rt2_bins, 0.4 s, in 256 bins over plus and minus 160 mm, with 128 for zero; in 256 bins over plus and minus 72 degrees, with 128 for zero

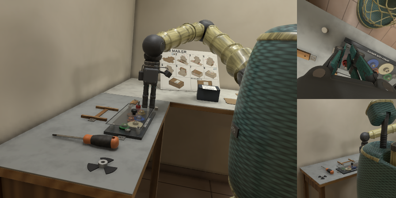R 465 -282 51, -1 -1 -100, -6 100 -1, 15. Base. Camera 405 589 293, 7 -97 -25, -99 -9 9

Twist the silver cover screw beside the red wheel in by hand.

0 124 136 128 129 128 209 221 128 128 128
